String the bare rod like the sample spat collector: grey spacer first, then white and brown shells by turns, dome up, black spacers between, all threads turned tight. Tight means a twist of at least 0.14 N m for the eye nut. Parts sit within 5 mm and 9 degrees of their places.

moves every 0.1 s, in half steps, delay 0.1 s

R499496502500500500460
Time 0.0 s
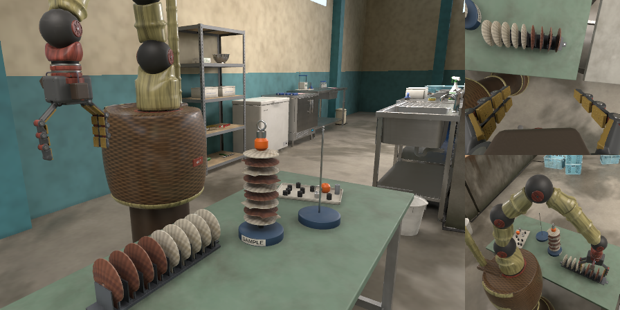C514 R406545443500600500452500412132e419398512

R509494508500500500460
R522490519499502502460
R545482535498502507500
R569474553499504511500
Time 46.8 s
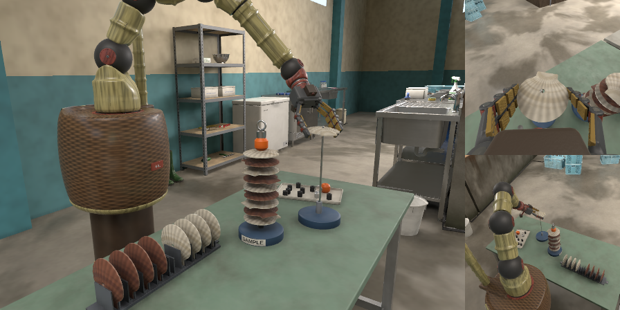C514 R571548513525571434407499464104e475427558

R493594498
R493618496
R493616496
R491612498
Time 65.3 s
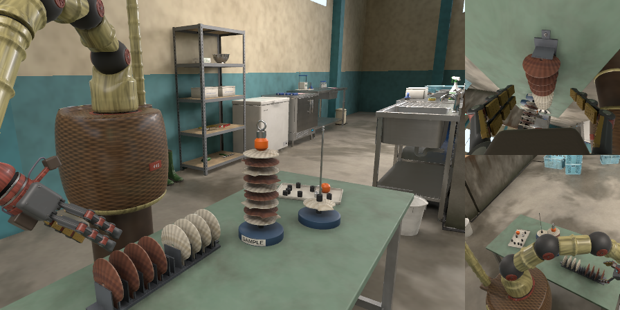C514 R425585411554573542422526557120e390457454

R502496506
R504498505
hold
hold
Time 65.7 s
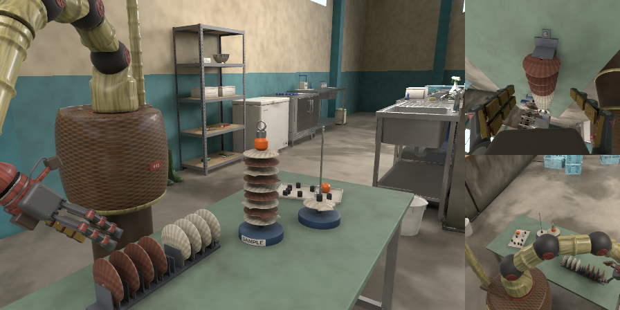C514 R426585411554573542422526557120e390457455

hold
R501508502
R506524498500500500496
R513554494
R518574489
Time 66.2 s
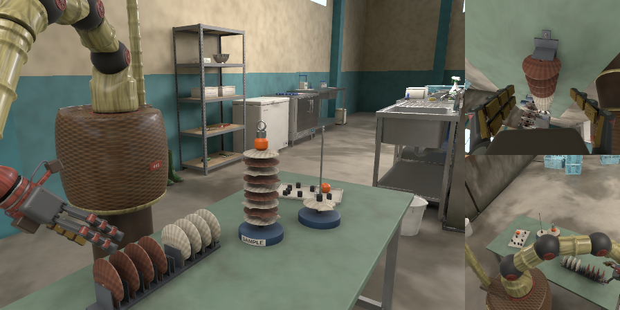C514 R426587411554573542422526557120e390460454

R518584491
R516576489
R511556495
R506534498
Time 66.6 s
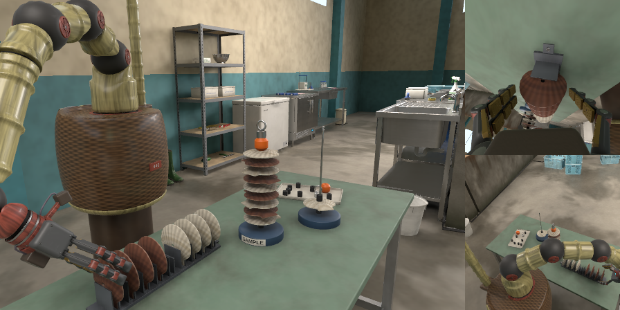C514 R430603408554573543422525557116e393476450

R502512499
hold
R501498504
R501496504498500501478
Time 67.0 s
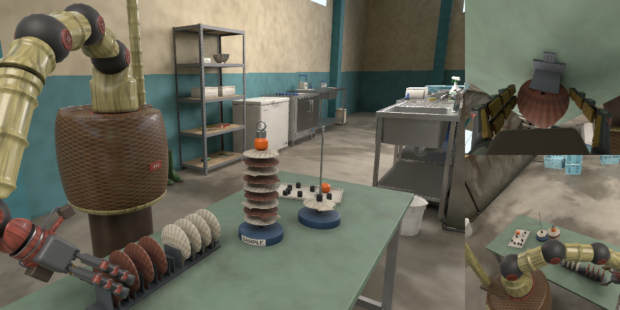C514 R431608407554573542422526557116e393480450

hold
hold
hold
hold
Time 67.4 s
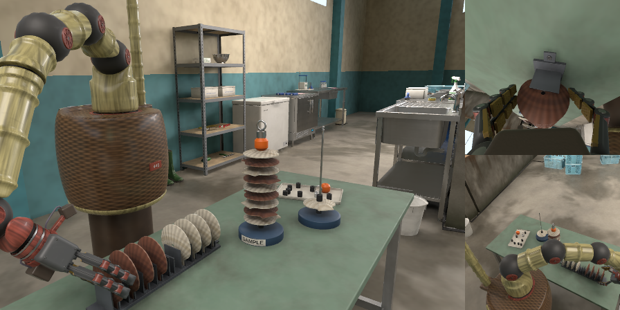C514 R431608407554573541422526557110e393480450

hold
hold
hold
R499480502
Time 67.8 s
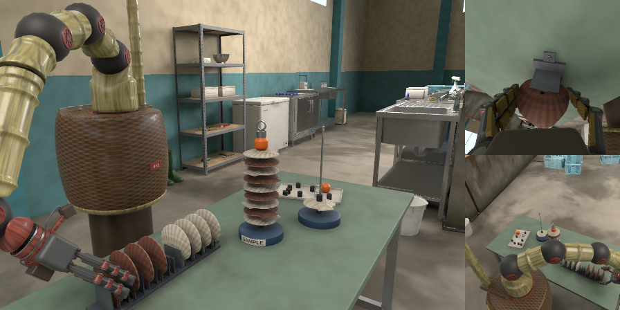C514 R431608407554573541422526557103e393480450

R499460502
R498426501
R499400502
R501380502
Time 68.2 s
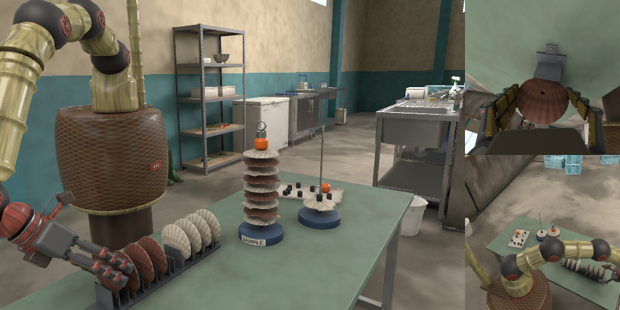C514 R431596407554574541422526557103e393468452

R503376503
R516380504501498502500
R531388506498494507500
R561406509496490514500
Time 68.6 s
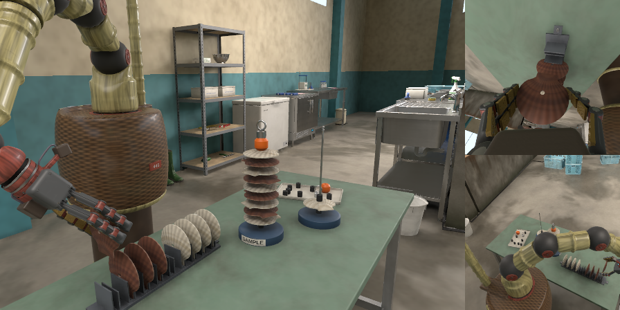C514 R433576408553575540421525556103e394453455

R585426513491486519500
R603450518488484522500
R609462518486484523500
R610468520483484522500
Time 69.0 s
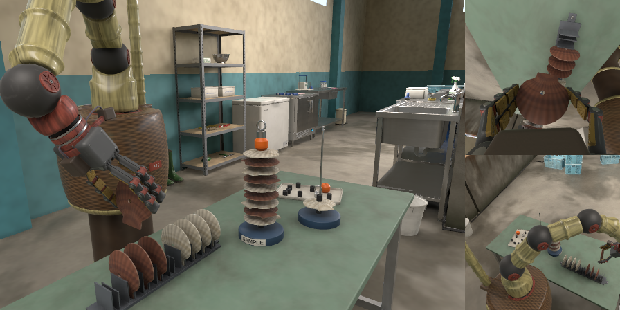C514 R451563410538584539413517547103e408438462

R609466523481484522500
R605466526479486521500
R606466528477486521500
R607468531476484519500
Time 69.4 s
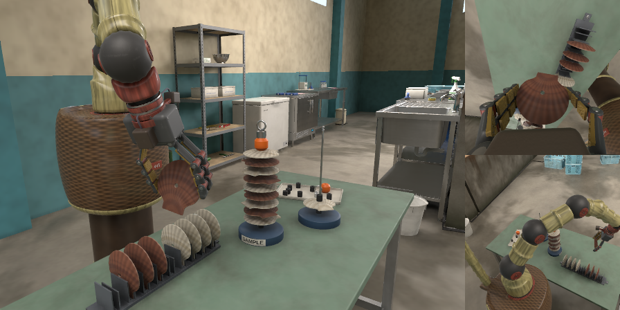C514 R476556415518594528406508534103e429428474

R608468533474484518500
R606468536473484516500
R605468538471484515500
R602468543470484513500
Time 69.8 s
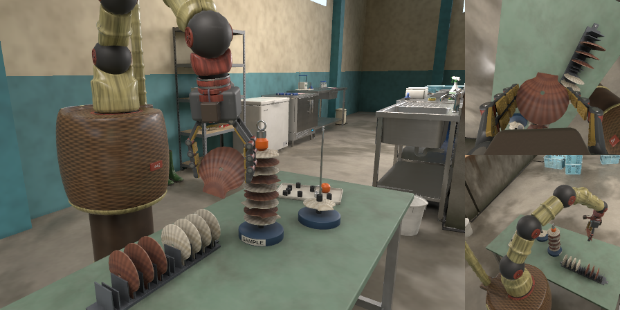C514 R495551421505599514403501524103e441424483

R601468548470484511500
R599468554469484509500
R598470559469484507500
R594472564468482505500
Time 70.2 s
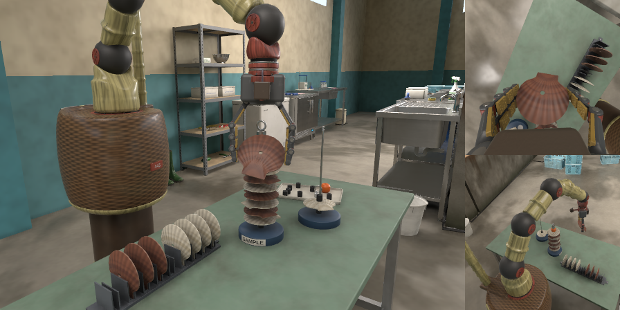C514 R517545431497600492401498513103e453420496

R589472570468482505500
R583472576470482503500
R580472581469482501500
R573474587470480498500
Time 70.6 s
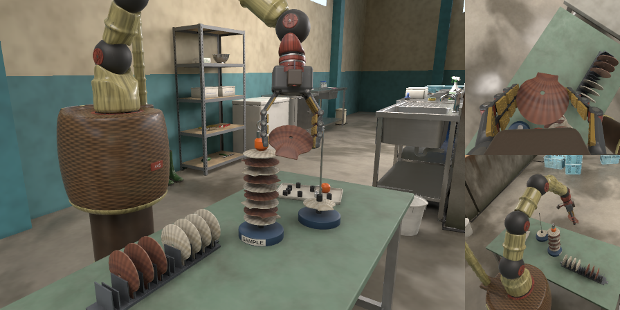C514 R535540446496595470400496501103e461417512

R567478593472480498500
R560480597474480495500
R550482600474480495500
R541484605476478495500
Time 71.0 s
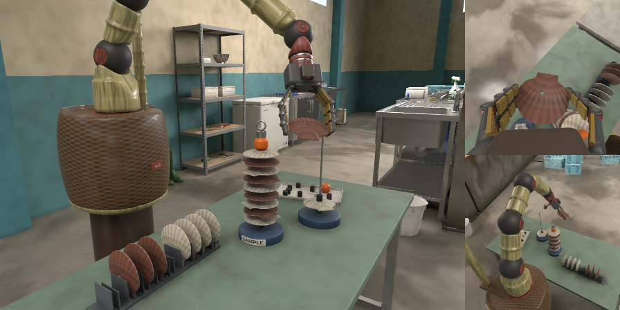C514 R550536468505586449401498486103e466414531

R533486607476478495500
R526488609477478492500
R524490612481480491500
R534492609484482494500
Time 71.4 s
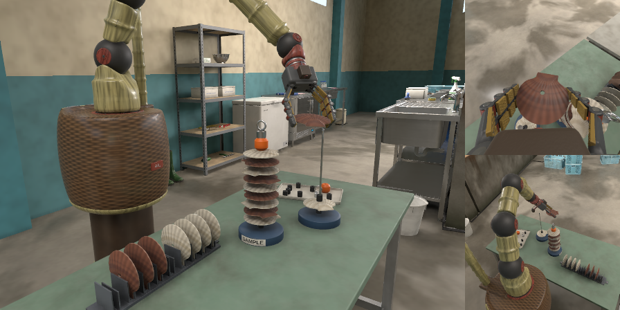C514 R556534488516577438404499473103e465413543

R546494601486484496500
R556500584491490496500
R556504565497494497500
R545502541
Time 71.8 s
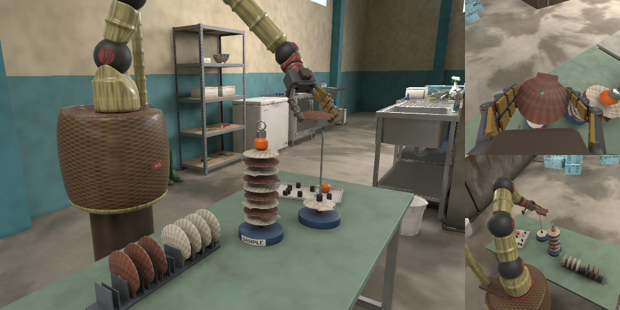C514 R566534508524571433406499465103e467417554

R528498523
R512496511
R504494507
hold
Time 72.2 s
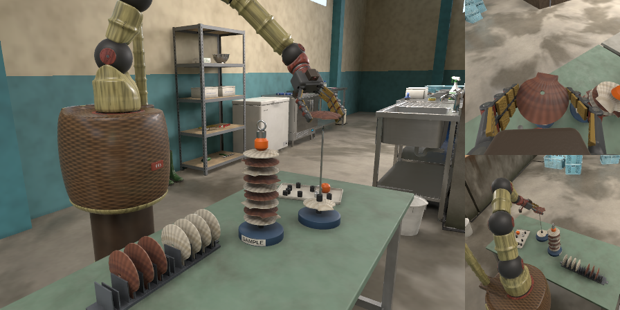C514 R572535513525571434407500464103e471420558

Re521504502
hold
hold
hold
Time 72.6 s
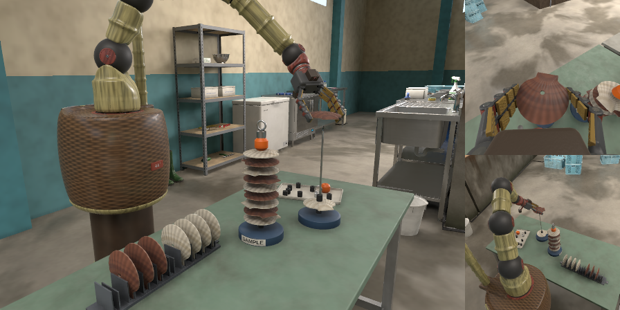C514 R572535513525571434407500464103e472419558

hold
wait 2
R495496497
R494496495
hold
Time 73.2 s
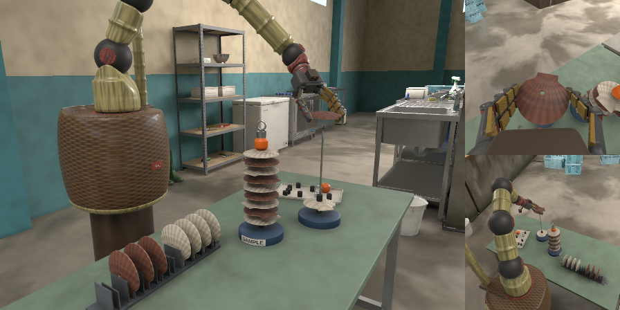C514 R572535513525571434407500464103e472419558

hold
R496496499498500501500
hold
R496500501
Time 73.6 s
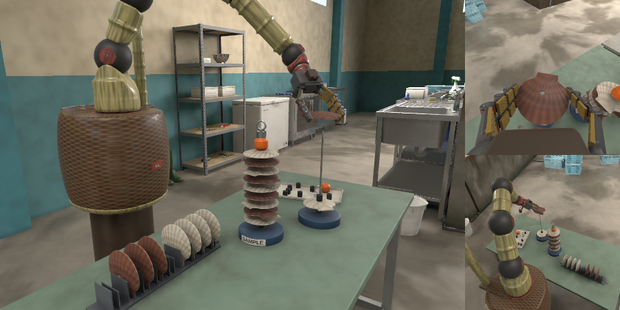C514 R572535512525570434407499464103e472419558

R496514499
R496532499
R496544499
R496544501
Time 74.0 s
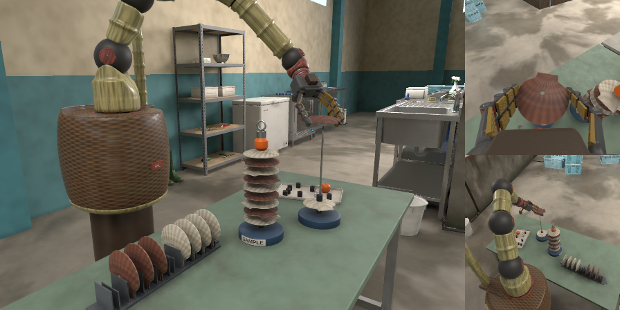C514 R572540513525570434407499464103e473422558

R496532501
R496520499
hold
hold
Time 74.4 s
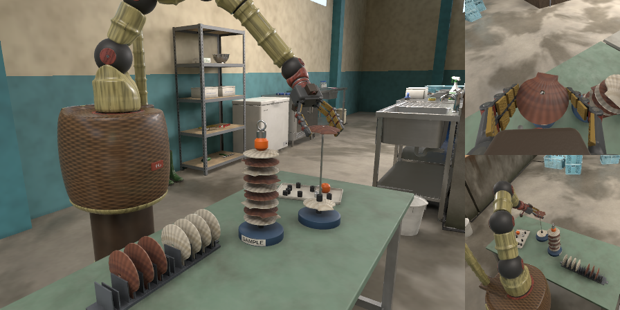C514 R572547513525570433407499464103e476426558

hold
hold
R498512499
R498530499
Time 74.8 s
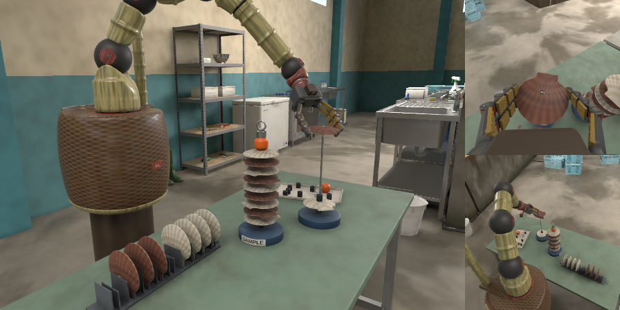C514 R572547513525570434407499464103e476426558

R496558499
R498580501
R496596501
R496602499
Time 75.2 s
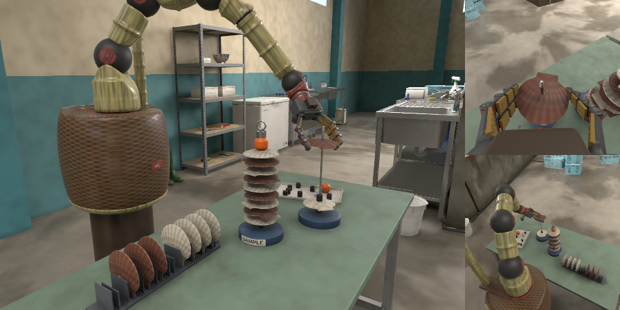C514 R572563513525570433407499464103e482438558

R496600499e539580497
R496602499e541584498
R496600499
R494602500
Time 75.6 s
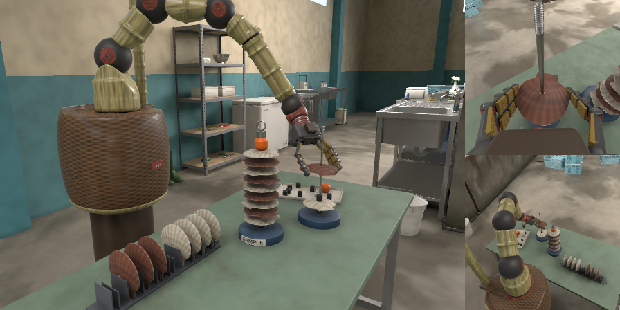C514 R572582513525570433407499464103e487449558

R498586501
R496572501
R496550501
R496532499502500499514
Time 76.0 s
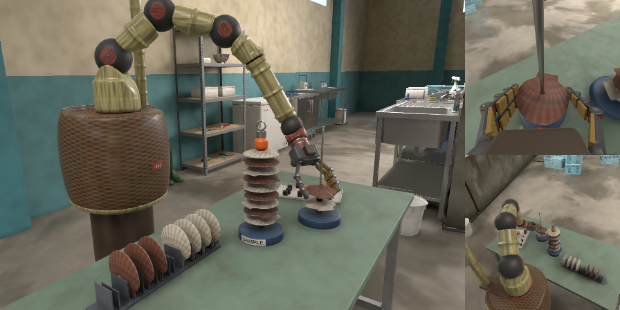C514 R572600513525570433407499464103e491465558

R498512499
hold
hold
hold
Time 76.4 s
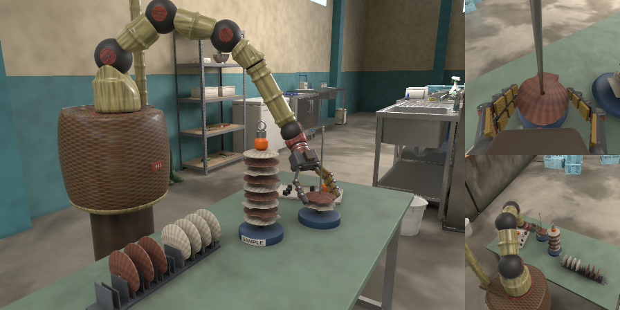C514 R572603513525571434407499464111e492469558

hold
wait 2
R493488510
R485478527
R478462552
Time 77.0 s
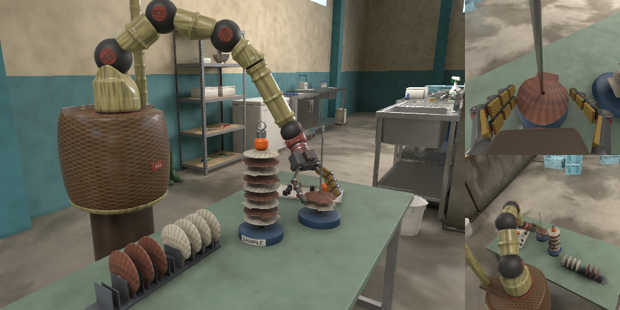C514 R572603513525571434407499464117e492468558

R469452573
R470450590
R473460600500500500460
R483480605500498500460
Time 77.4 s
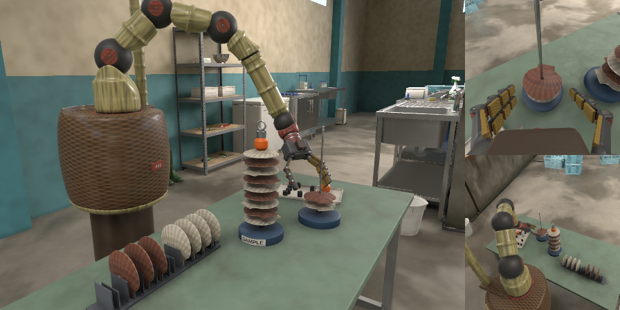C514 R566594530526571434407500464117e487458570

R492500609501498502460
R497514611
R501518610500500500500
R500520606500498500460
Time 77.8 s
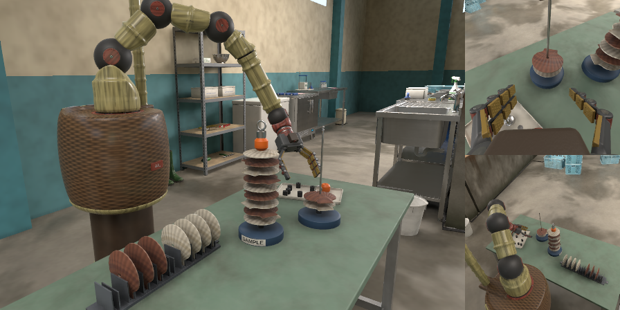C514 R564594549526571434407499463116e487459580

R499518598500498500460
R501510575502498499460
R499506546502498499460
R499500519502498499460
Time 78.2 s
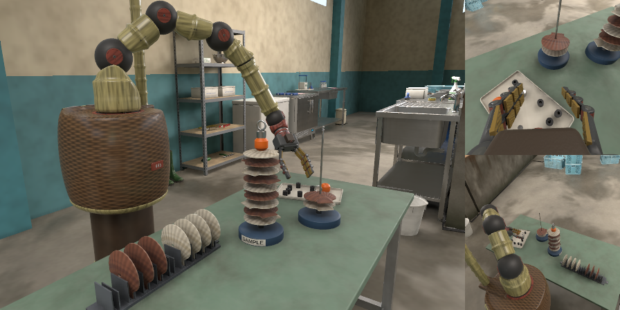C514 R565598569526570434407499462084e486466592

R498498507502500499460
R498496501500500500465
hold
hold
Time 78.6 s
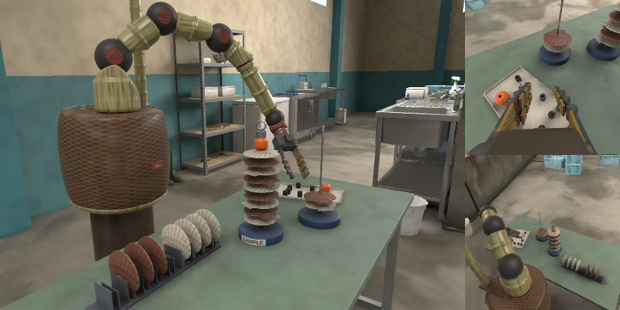C514 R565599572526571434408499462047e486467593

hold
hold
R498506494
R499518490
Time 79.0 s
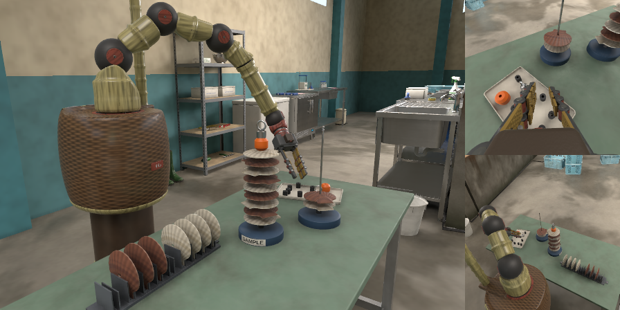C514 R565599572526571434408499462030e486467593

R502538485
R505550482
R502552485
R499544490501500498500
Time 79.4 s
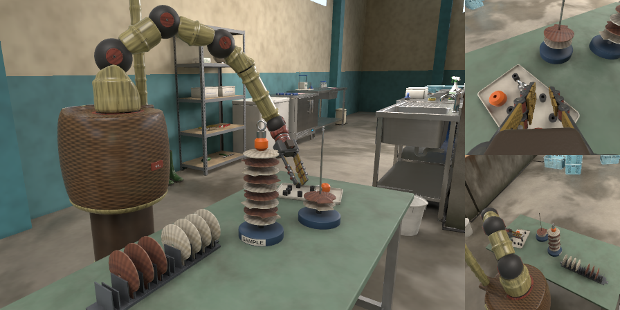C514 R566606570526571434408498462030e487474592

R499530496
R496520499
R498508501
hold
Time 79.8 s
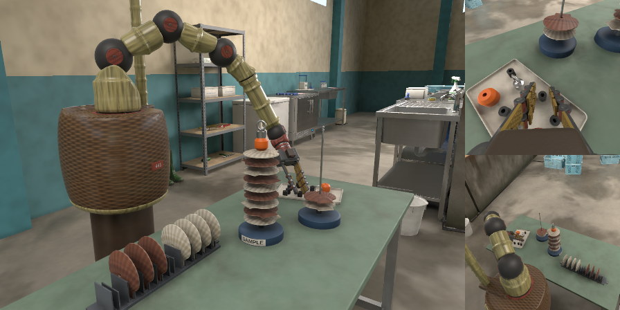C514 R566614568526571434407499462030e488481592

hold
R498496499500500500479
hold
hold
hold
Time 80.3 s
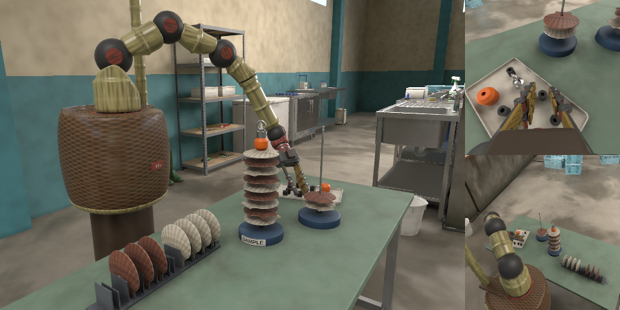C514 R566615568526571434408499462030e488481592

hold
R496494499
hold
hold
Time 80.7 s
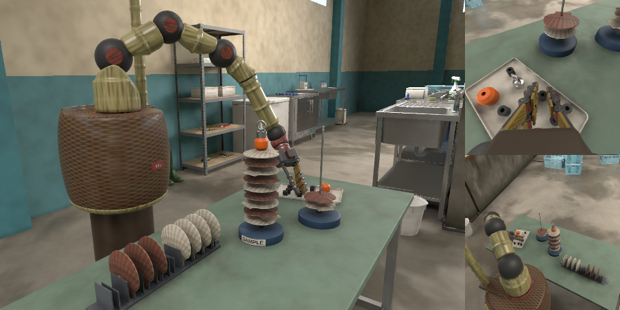C514 R566615568526571434408499462018e488481592

hold
hold
R498480499
R498460499
R499428498
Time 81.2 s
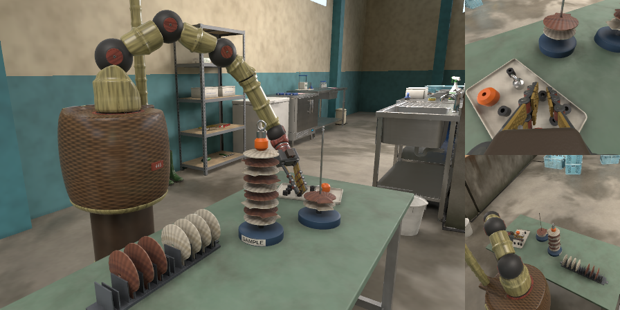C514 R566613568527571434408499462018e488480592

R498406492
R500390477
R500388463
R503390451
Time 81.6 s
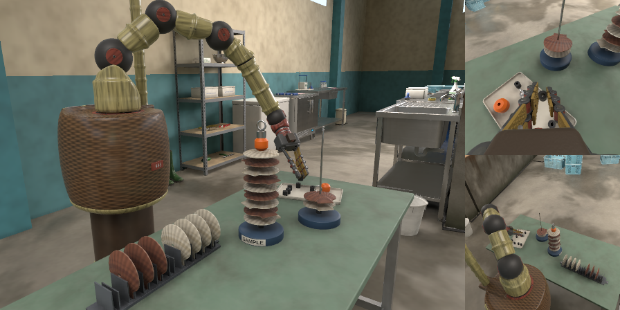C514 R566594566527571435408500461018e486465590

R502394443
R504396441
R504396441498502501500
R504396441
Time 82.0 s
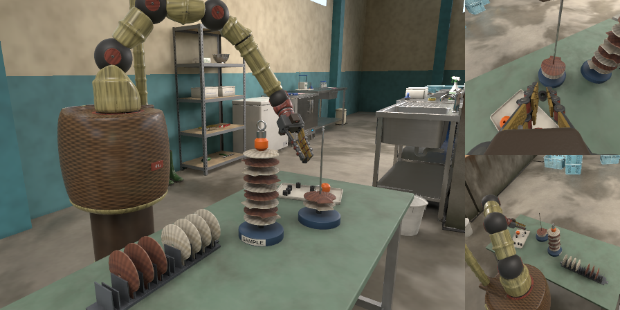C514 R568571553527571435408500462018e481443580

R502396441
R502396441500502500500
R502396441
R504398441
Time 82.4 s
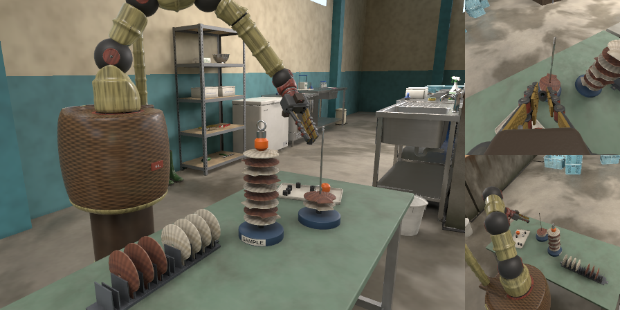C514 R569553543527571435407500462018e476432574

R503400439498502501500
R503408432
R503422426500502500500
R502452420500502500500
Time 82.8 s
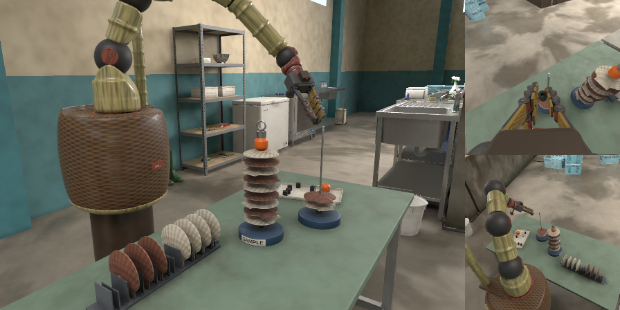C514 R570534530526571434407499463018e470420567

R504478422
R501500439
R500504463
R497502482
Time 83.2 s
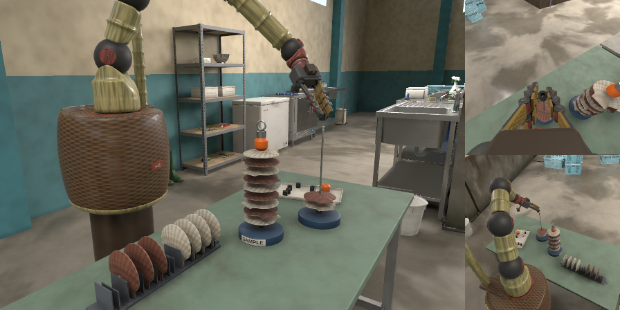C514 R571531515525571434407499464018e469418559

R497498490
R496496495
hold
hold
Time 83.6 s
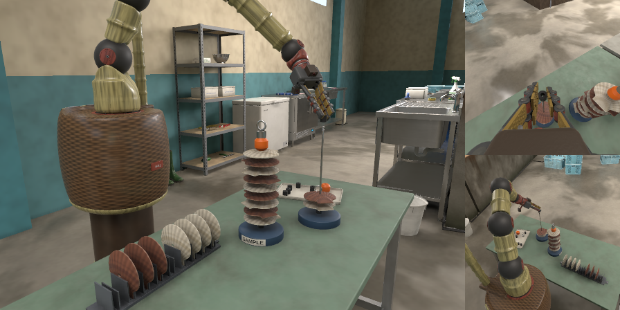C514 R571531514525571434407499464018e469418558

hold
R498506499
R498516499
R496520499
R498516501
